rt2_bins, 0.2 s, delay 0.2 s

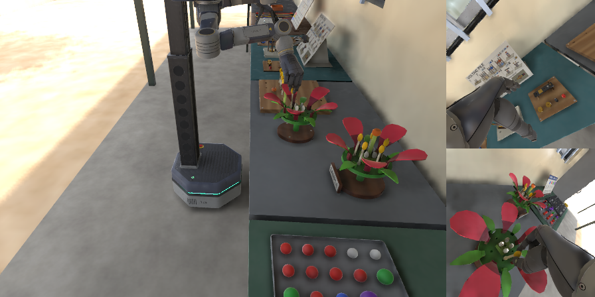R 457 -492 1038, 1 1 -100, 41 -91 0, 3, tips 15 33 125, 16 58 126, 7 44 66, -10 42 59, -21 40 53. L 370 370 1112, -1 0 -100, -100 0 1, 96, tips 15 12 123, 21 -106 124, 4 -106 125, -13 -107 122, -28 -104 102. Base. Camera 272 -1591 1519, -8 81 -58, 100 9 -2

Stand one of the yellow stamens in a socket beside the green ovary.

0 128 129 128 128 128 128 255 128 128 128 128 128 128 128 128 128 128 128 128 128 128 128 128 128 128 128 128 128 0 128 128 128 128 128 128 128 128 128 128 128 128 128 128 128 128 128 128
